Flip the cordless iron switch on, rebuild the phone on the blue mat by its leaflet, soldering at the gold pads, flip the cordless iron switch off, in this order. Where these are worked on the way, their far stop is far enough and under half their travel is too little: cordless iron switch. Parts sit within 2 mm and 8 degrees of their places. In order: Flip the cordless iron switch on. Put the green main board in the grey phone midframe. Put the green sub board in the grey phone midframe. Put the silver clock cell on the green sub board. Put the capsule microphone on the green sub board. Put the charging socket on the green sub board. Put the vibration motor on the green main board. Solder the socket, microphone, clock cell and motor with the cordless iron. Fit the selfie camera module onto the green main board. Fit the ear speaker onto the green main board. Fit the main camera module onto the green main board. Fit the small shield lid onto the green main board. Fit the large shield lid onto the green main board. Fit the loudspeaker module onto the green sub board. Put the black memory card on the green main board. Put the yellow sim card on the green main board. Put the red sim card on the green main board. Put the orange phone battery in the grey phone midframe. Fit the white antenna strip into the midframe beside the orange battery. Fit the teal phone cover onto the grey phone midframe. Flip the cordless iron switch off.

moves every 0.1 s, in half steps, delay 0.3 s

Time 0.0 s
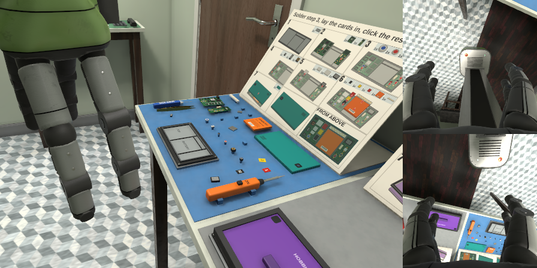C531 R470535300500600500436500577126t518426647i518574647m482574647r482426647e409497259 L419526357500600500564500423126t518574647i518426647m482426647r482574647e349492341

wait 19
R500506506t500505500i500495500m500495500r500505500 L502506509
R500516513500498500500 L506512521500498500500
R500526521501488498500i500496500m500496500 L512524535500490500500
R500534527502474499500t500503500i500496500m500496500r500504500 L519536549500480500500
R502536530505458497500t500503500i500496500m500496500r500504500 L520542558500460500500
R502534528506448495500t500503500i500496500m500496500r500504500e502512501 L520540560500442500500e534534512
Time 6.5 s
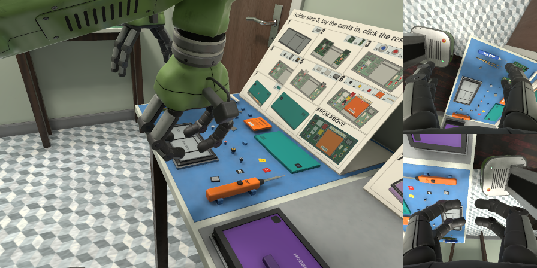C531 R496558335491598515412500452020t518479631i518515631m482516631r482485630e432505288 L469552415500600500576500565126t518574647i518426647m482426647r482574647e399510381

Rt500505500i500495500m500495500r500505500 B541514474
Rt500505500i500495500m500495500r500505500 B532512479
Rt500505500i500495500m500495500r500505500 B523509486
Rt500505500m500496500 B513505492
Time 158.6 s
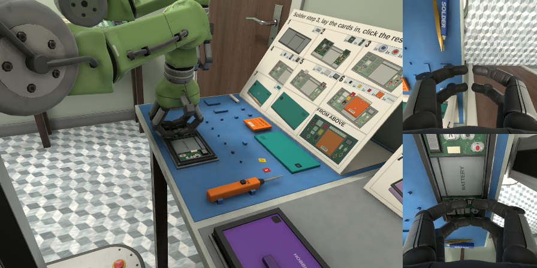C531 R485584387493598516408500461009t519487631i518513631m482507630r482494630e453518309 L496566450501600500462500592006t519511630i518489630m482489631r482511630e432518410

R499500498t500497500i500504500m500503500r500497500
Rt500496501i500505501m500503500r500497500
hold
Rt500499501i500504501
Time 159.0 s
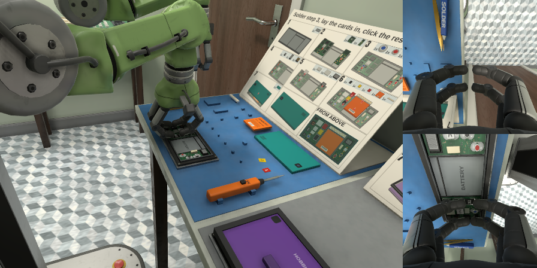C531 R485584387493599516408500461012t519486630i518514630m482508630r482492630e453518309 L496566450501600500462500592006t519511630i518489630m482489631r482511630e432518410

Rt500501500
hold
Ri500503501
hold
hold
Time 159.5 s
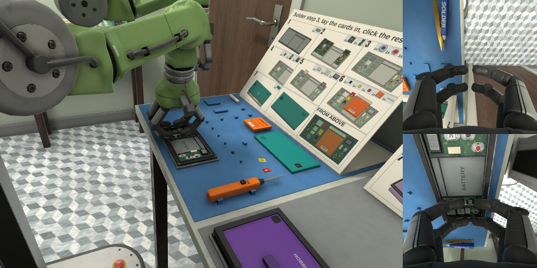C531 R485584387493599516408500461017t519484631i518517630m482511630r482490630e453518309 L496566450501600500462500592006t519511630i518489630m482489631r482511630e432518410

R501492496
R508486494500498500500t500499500i500504502m500501500r500499500
R526486489501484498500i500502501m500503500r500497500
R546490480501470498500t500500499i500497500m500504500r500495500
R562494473500456500500t500501500i500496499m500504500
R572496467500446500500t500501500
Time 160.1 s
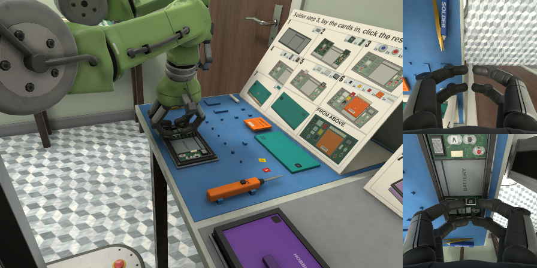C531 R487582386493599516409500459020t519483631i518520632m482511630r482489631e453517309 L496566450501600500462500592006t519511630i518489630m482489631r482511630e432518410

R577498467500440500500
R579498465500438500500
R579498465501438498500
R577498465499440498500
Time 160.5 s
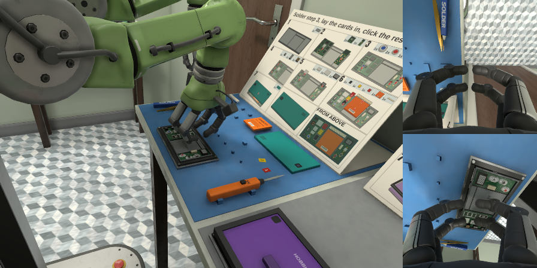C531 R498581381489598514424500435017t519484631i518517631m482515630r482485631e456516313 L496566450501600500462500592006t519511630i518489630m482489631r482511630e432518410

R577498465499438498500
R572496467501440498500
R561498472501448498500
R549500477499460498500
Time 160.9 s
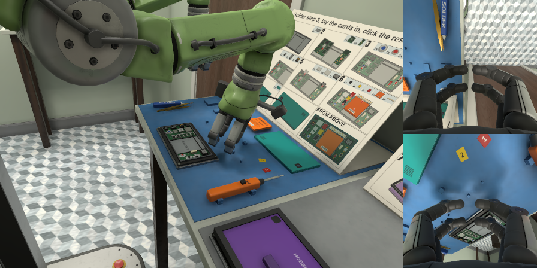C531 R517581373483598507464500407016t519484631i518516631m482516630r482485631e466513319 L496566450501600500462500592006t519511630i518489630m482489631r482511630e431518410

R532504484499476498500
R517506491499488498500
R506504495
hold
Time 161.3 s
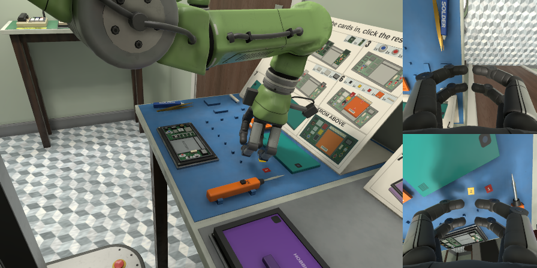C531 R529581367482598501497500400016t519484631i518516631m482516630r482485631e476510324 L496566450501600500462500592006t519511630i518489630m482489631r482511630e431518410

hold
R498504499
R498512499
R498516499
R498518499500498500500
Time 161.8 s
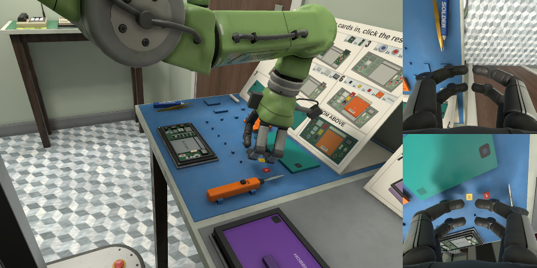C531 R531582366483599500501500400016t519484631i518516631m482516630r482485631e477510325 L496566450501600500462500592006t519511630i518489630m482489631r482511630e431518410

R498514499
R500510500
R499504498
hold
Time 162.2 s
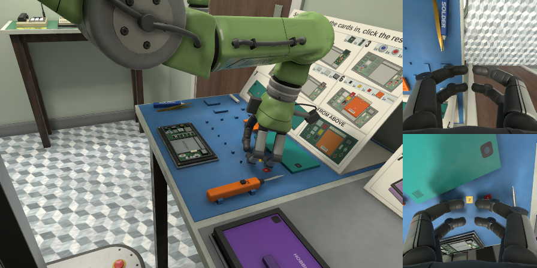C531 R531585366483599500501500400016t519484631i518516631m482516630r482485631e478510325 L496566450501600500462500592006t519511630i518489630m482489631r482511630e431518410

hold
Rt500503500i500497500m500497500r500503500
R499502498t500505500i500495500m500495500r500505500
hold
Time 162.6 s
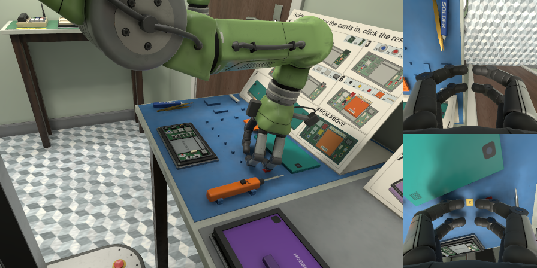C531 R531586367483599500502500400015t519484630i518516630m482516630r482485631e478511325 L496566450501600500462500592006t519511630i518489630m482489631r482511630e431518410

Rt500504500i500495500m500495500r500505500
Ri500496500m500495500r500505500
Rt500498500i500500501m500495500r500505500
Rt500498500m500495500r500505500
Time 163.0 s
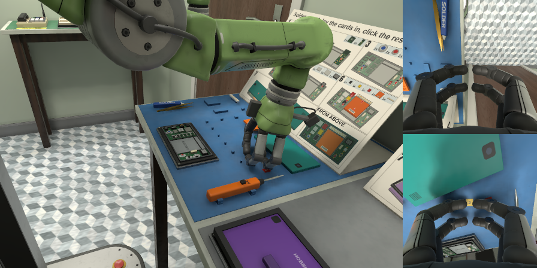C531 R531586366483599500501500400007t519489630i518512630m482511630r482489631e478511325 L496566450501600500462500592006t519511630i518489630m482489631r482511630e431518410

Rt500501500i500498499m500499499r500501499
Rt500504499i500494498m500496497r500504497
hold
Ri500494497r500504497
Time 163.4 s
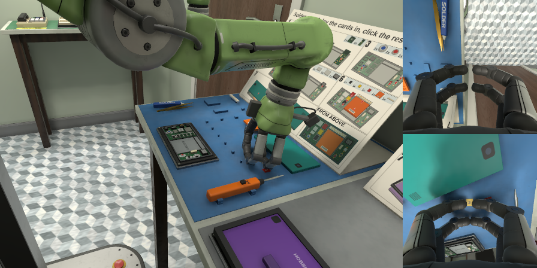C531 R531586366483599500501500400007t519488630i518511630m482507631r482493631e478511325 L496566450501600500462500592006t519511630i518489630m482489631r482511630e431518410

Rt500504498
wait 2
R498496499
R494488500
R479480506502498501500
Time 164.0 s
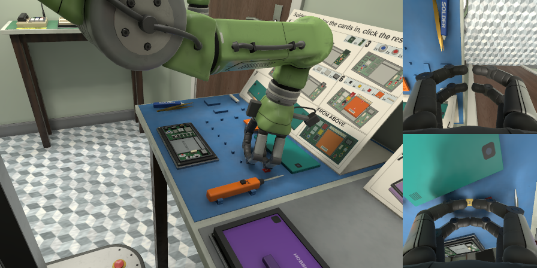C531 R531586366483599500501500400006t519489630i518511630m482506630r482494630e478511325 L496566450501600500462500592006t519511630i518489630m482489631r482511630e431518410

R461474513502494501500
R435478522500486500500
R414486529500480500500
R402494533499476502500
